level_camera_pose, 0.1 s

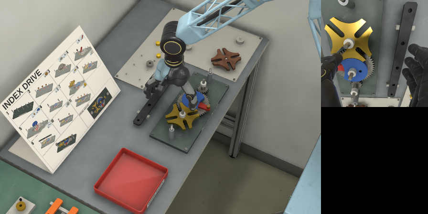R 43 1293 1099, -1 100 1, -87 -1 49, 135, tips 0 -81 176, 30 78 179, 0 77 179, -30 78 178. Base. Camera 1371, 0 78 63, 100 0 0
R511823525499600501413499549135t500500500i500500500m500500500r500500500 B500500500

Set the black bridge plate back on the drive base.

R504826535500600501413500549119t500507499i500490499m500490499r500489499
